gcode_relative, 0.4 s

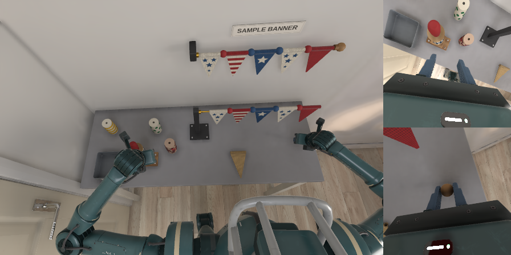R 488 -329 39, 37 -3 -93, -17 -99 -3, 28. L 365 363 243, 35 7 -94, 19 -98 0, 52. Base. Camera 136 146 990, 42 4 -91, -2 -100 -5

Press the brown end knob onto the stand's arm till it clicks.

T1 G91 G1 X-13.5 Y-11.4 Z43.8 A14.9 B1.0 C-0.8 S0.0
